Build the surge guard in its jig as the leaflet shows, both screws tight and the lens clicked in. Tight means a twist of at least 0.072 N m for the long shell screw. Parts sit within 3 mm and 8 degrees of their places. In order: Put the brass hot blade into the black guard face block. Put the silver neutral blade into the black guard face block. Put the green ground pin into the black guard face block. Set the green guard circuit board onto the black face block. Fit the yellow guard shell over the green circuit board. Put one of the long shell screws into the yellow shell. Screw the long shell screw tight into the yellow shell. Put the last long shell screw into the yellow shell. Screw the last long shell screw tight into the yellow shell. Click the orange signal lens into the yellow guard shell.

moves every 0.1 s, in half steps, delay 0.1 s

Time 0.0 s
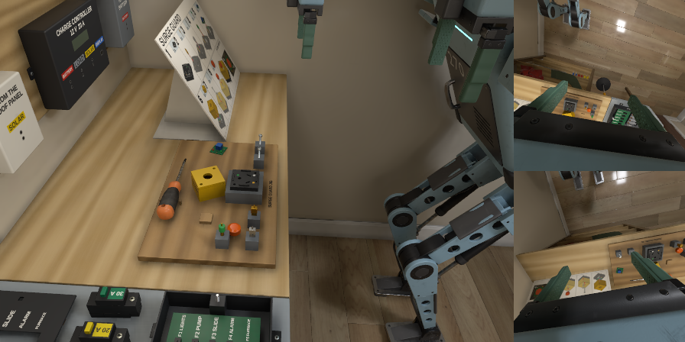C538 R524581463500600500499500400110e553539534 L566561380500600500499500400110e626521334

hold
B500501500
B502504500
B504508500
B505512500
B507516500
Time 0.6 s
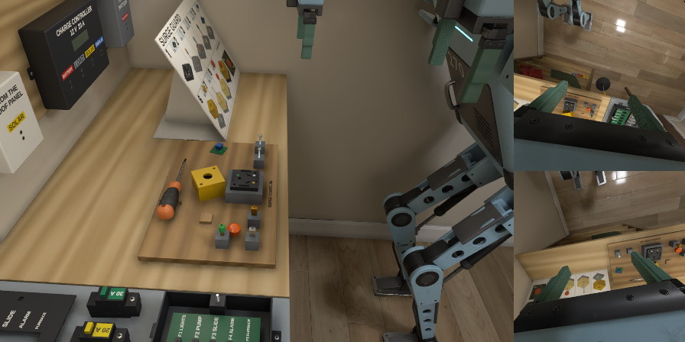C538 R523581462500600499499499400110e552539532 L565561379500600500499500400110e625521333

B508520500
B510523500
B511526500
B512529500
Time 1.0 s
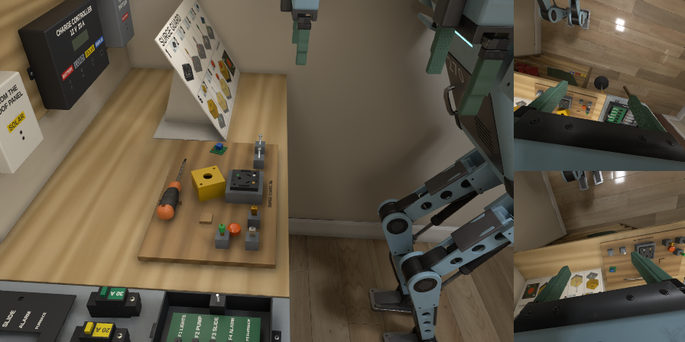C538 R519581454500600500499500400110e549539524 L562561370500600500499500400110e622521324

B513531500
B515533500
B515535500
B515536500
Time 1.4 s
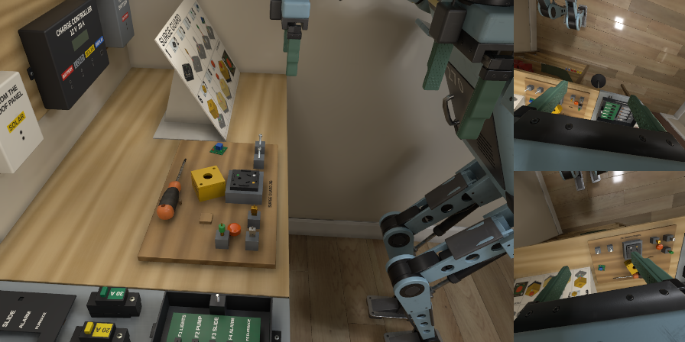C538 R513581440500600500499500400110e543539510 L556561357500600500499500400110e616521311

B516537500
B516537500
B516537499
B516537499
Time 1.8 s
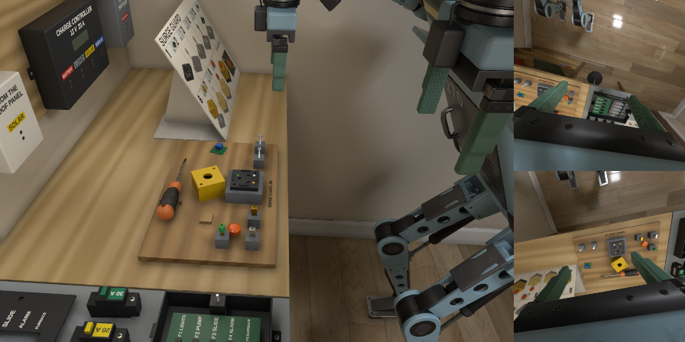C538 R506581423500600500499500400110e536539494 L548561340500600500499500400110e609521294

B516536500
B515535500
B514533500
B513531500
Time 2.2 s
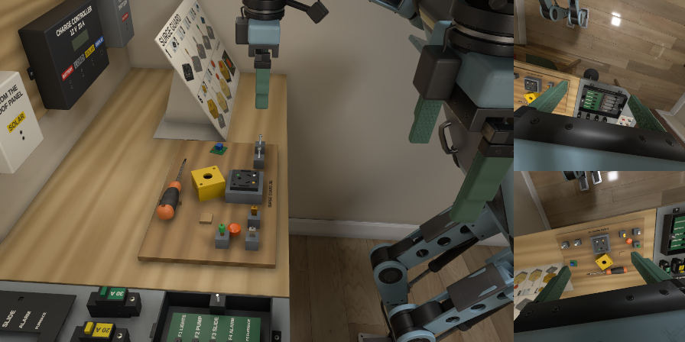C538 R499581407500600500499500400110e529539478 L541561324500600500499500400110e601521278

B512529500
B511526500
B510523500
B509519500
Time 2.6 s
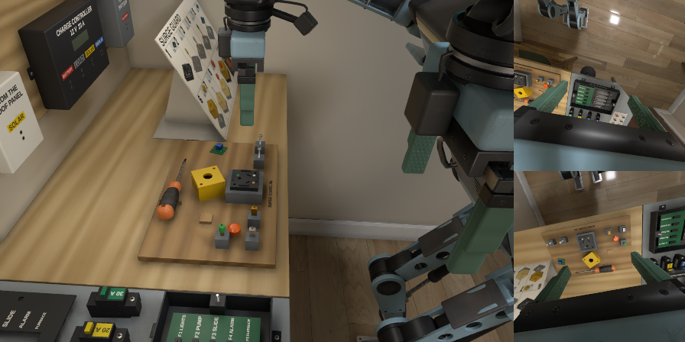C538 R493581394500600500499500400110e523539465 L536561311500600500499500400110e596521265

B507516500
B505512500
B503508500
B502504500
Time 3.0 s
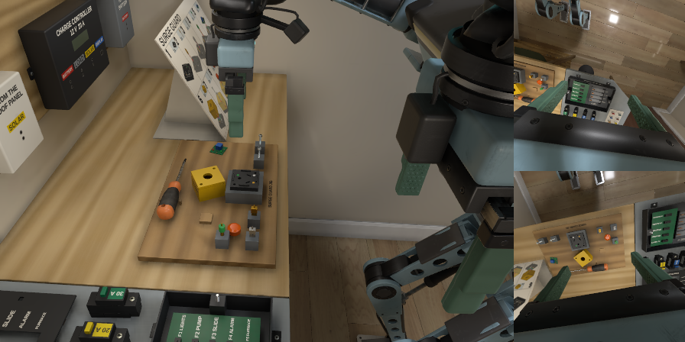C538 R490581387500600500499500400110e520539458 L532561304500600500499500400110e593521258

hold
hold
hold
hold
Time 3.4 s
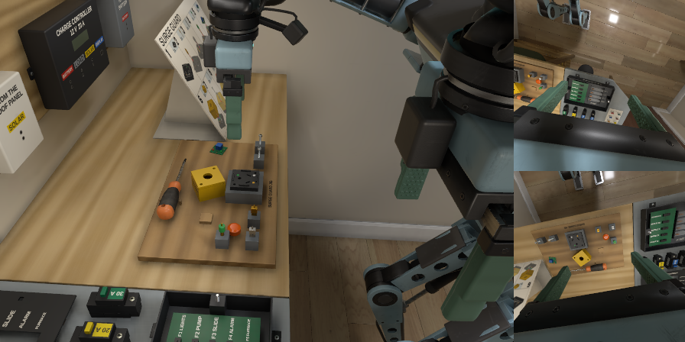C538 R489581386500600500499500400110e519539457 L532561303500600500499500400110e592521257

hold
hold
hold
R507514499500500500460
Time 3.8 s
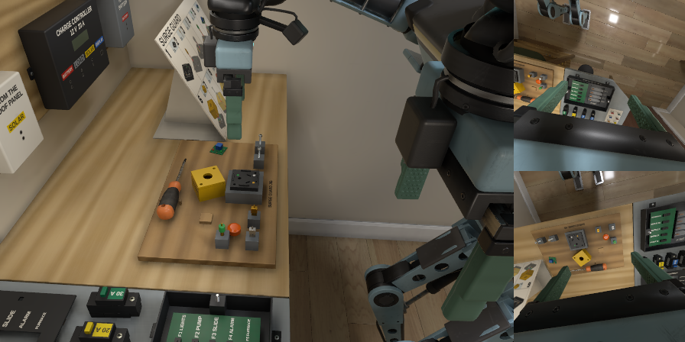C538 R490581386500600500499500400110e519539457 L532561303500600500499500400110e592521257

R512530497500500500460
R516552498500502500460
R521568498500504500460
R521584498500504500460
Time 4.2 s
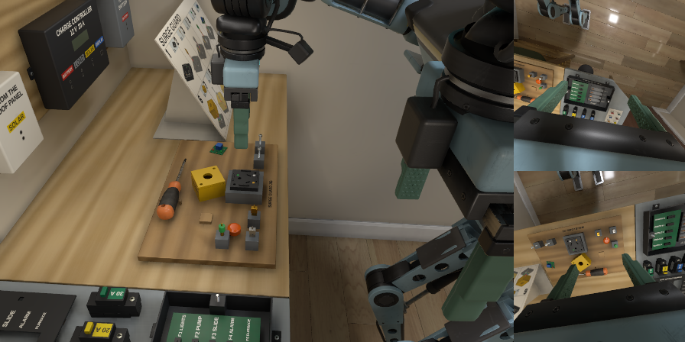C538 R492590386500600500498500400073e518541458 L532561303500600500499500400110e592521257

R519594497500504500460
R516600498500504500467e489544504
R512596499e492540499
R507580499
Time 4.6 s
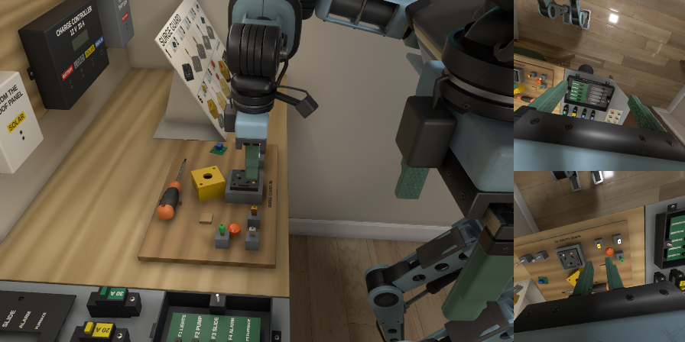C538 R496611385500600500495500400018e516551460 L532561303500600500499500400110e592521257

R504562500
R500542500
R500526500
R500514500
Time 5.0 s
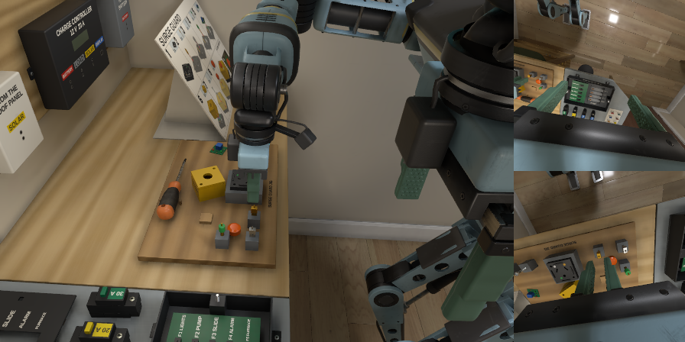C538 R497623385500600500495500400018e515558460 L532561303500600500499500400110e592521257

R500506500
R500502500
R500502500
hold
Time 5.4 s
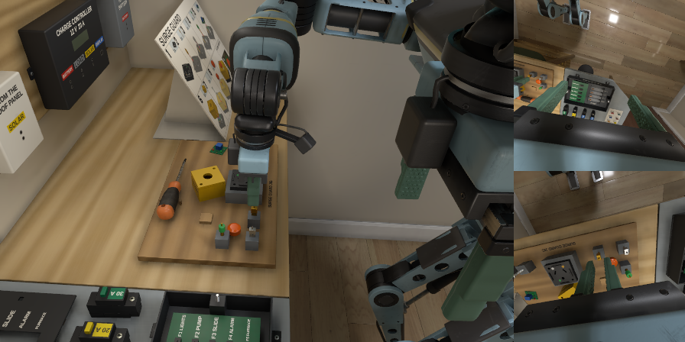C538 R497625385500600500495500400018e515559460 L532561303500600500499500400110e592521257

hold
hold
R499514502
R499530502
R499532502
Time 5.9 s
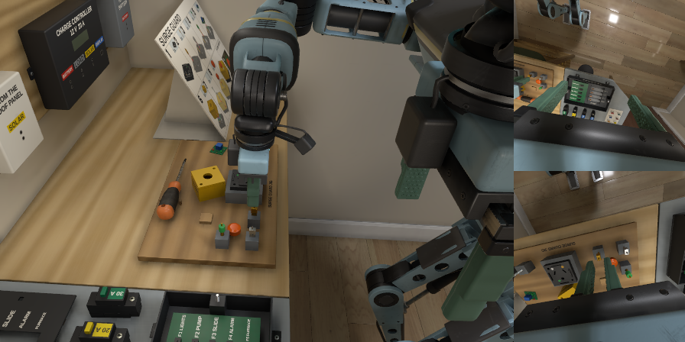C538 R497626385499600500495500400018e515560460 L532561303500600500499500400110e592521257

R498526499
R500514500
hold
R500500500
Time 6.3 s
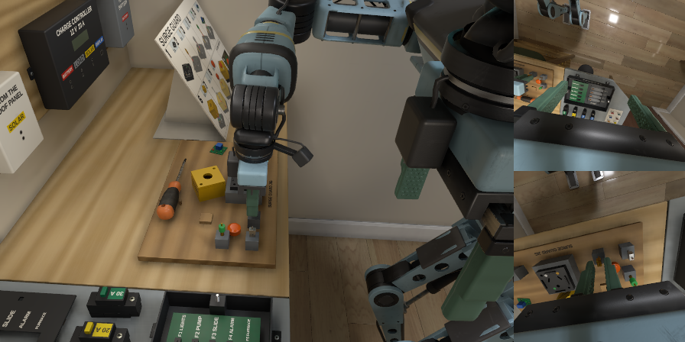C538 R497631385500600500495500400018e514563459 L532561303500600500499500400110e592521257

hold
R500500500500500500482
hold
hold
hold
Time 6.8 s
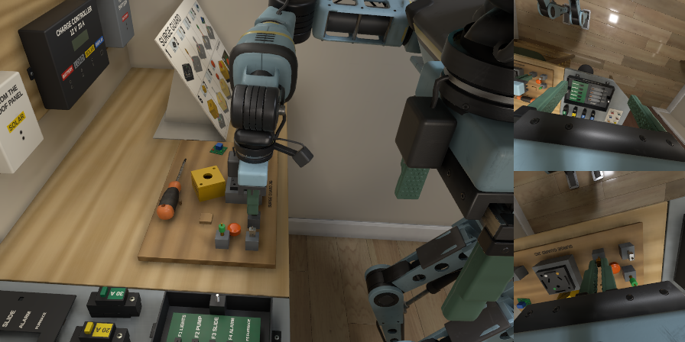C538 R497631385500600500495500400007e514563459 L532561303500600500499500400110e592521257

R500498500
R500488500
R500476500
R500464500
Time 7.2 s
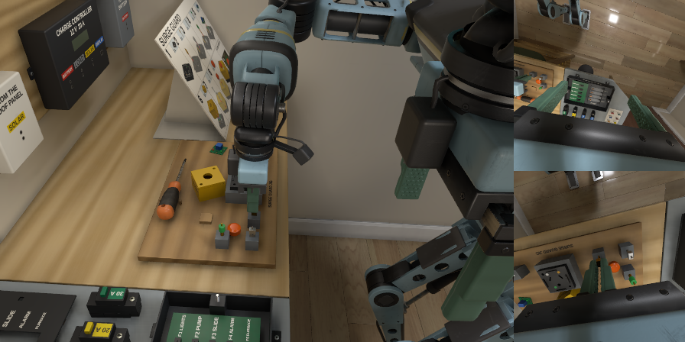C538 R497630385499600500495500400007e514562460 L532561303500600500499500400110e592521257

R499456502
R497452512500492500500
R495456526500484500500
R494466537500476500500
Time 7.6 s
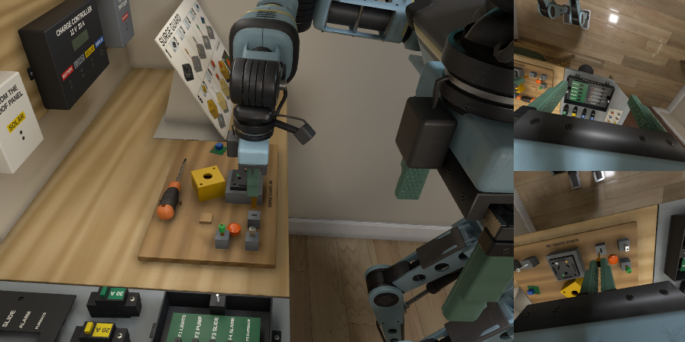C538 R496620387499600500499500400007e515558461 L532561303500600500499500400110e592521257

R494478541500470500500
R494486543500466500500
R492492542500466500500e510490537
R494496543502468501500e510496537
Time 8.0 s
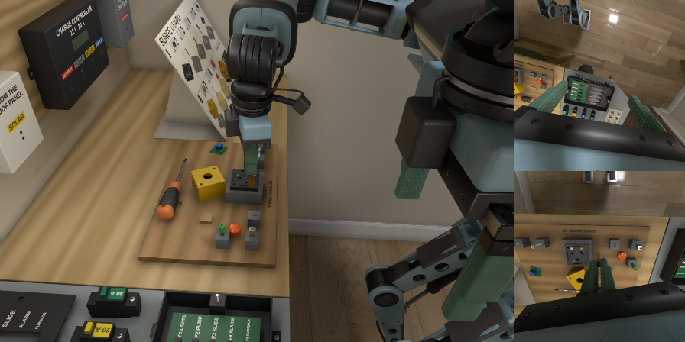C538 R495615397499600499523499403007e517556470 L532561303500600500499500400110e592521257

R494502543502468501500e509504535
R494510537501474498500e508506530
R495514526500482500500e506504520
R499522513e501514512
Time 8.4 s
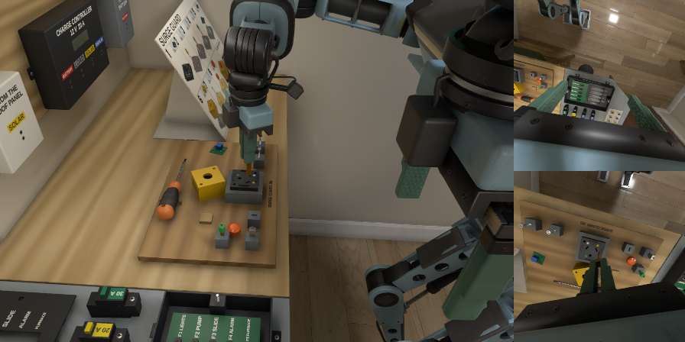C538 R493616405499600499543500410007e519555477 L532560303499600500499500400110e592521257

R500522504e498518504
R500512500500500500500e499504497
R500506500e499502497
Re499500497
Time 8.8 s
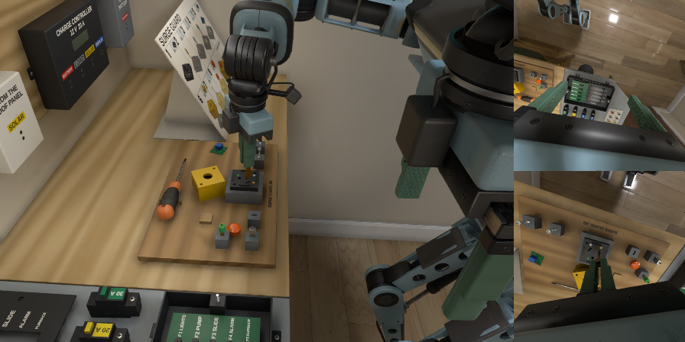C538 R493620406499600500545500411007e519557479 L532560303499600500499500400110e592521257

hold
hold
R500502500
hold
hold
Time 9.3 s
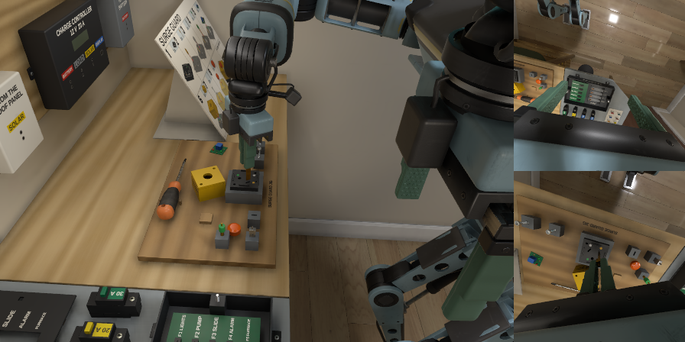C538 R493620406499600500545500411007e519557479 L532561303500600500499500400110e592521257

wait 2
R498502499501498498500
R498506499
R500508500
R500508500
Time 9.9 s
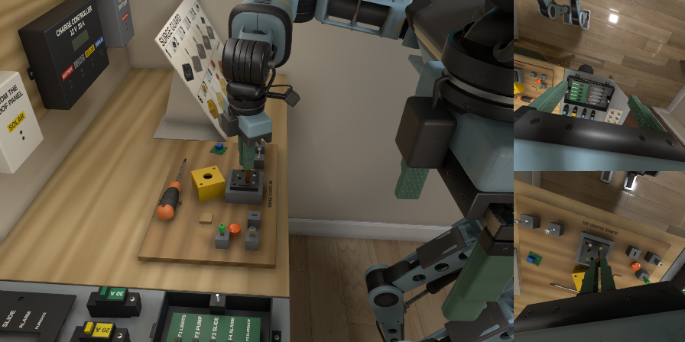C538 R493621406500600500546500411007e519558478 L532561303500600500499500400110e592521257

R500508500
R500510500
R500510500
R500510500
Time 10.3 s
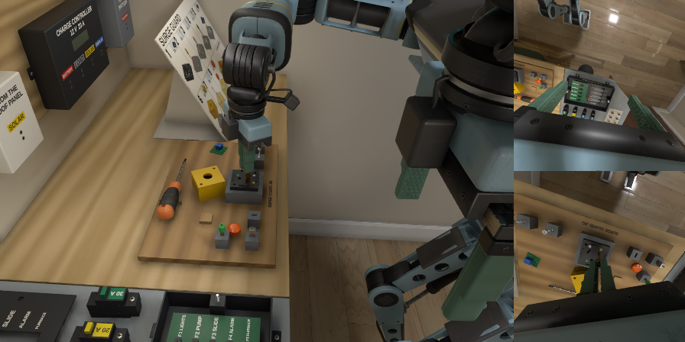C538 R493623406500600500546500411007e518559478 L532561303500600500499500400110e592521257

R500510500
R500510500
R500510500
R500512500
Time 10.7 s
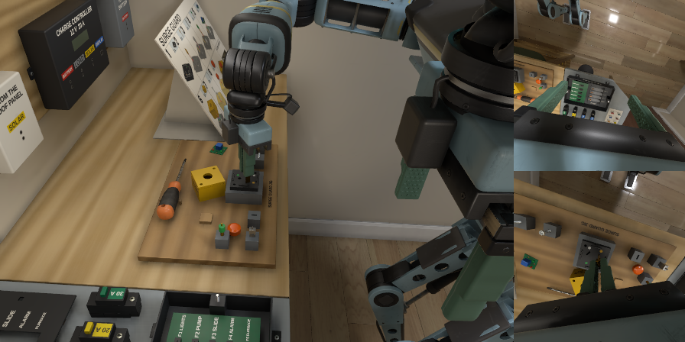C538 R493626406500600500546500411007e518560478 L532561303500600500499500400110e592521257

R500512500498500499500
R500510500
R500510500
R500510500
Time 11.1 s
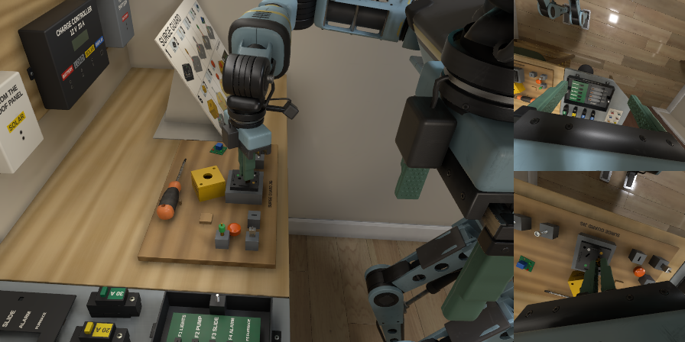C538 R493628406500600499546499411007e518562478 L532561303500600500499500400110e592521257

R500510500
R500510500
R500510500
R500508500
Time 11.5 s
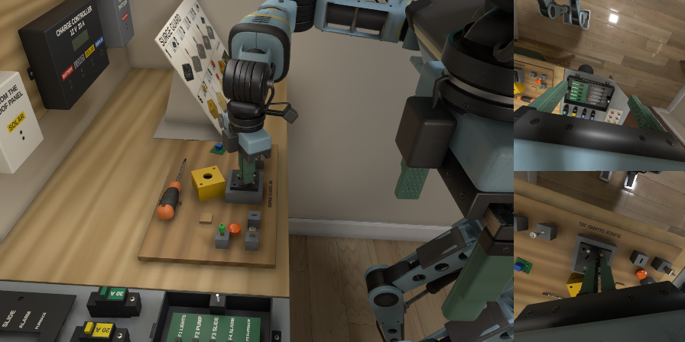C538 R493630406500600499546499411007e518563478 L532561303500600500499500400110e592521257

hold
R500506500
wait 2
R500502500500500500511
R500498500
R500480500
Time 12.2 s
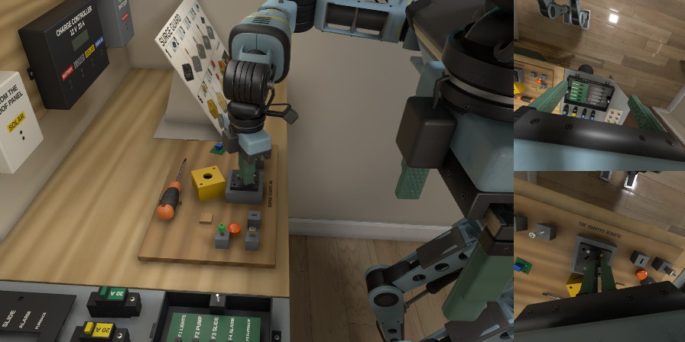C538 R493630406500600499546499411015e518563478 L532561303500600500499500400110e592521257

R500462496
R501454478500508500500
R504456458500516500500
R505466441500526500500
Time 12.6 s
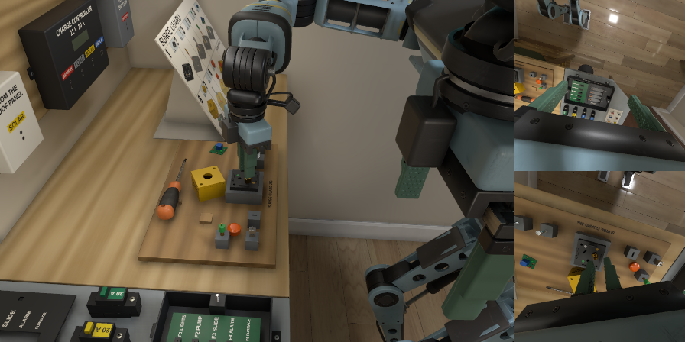C538 R493622403500600499542499409018e518560477 L532561303500600500499500400110e592521257

R505476430500532500500
R505486426500534500500
R505494426500534500500e492490430
R507500426500534500500
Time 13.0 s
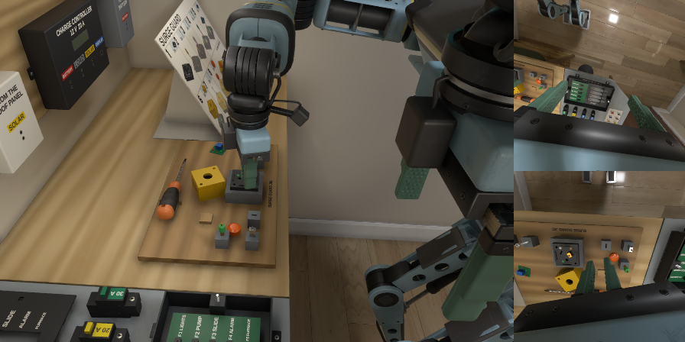C538 R495618387500600499519499402018e515557464 L532561303500600500499500400110e592521257

R505506430500532500500
R505514441500526500500
R504524458500518500500
R501526478
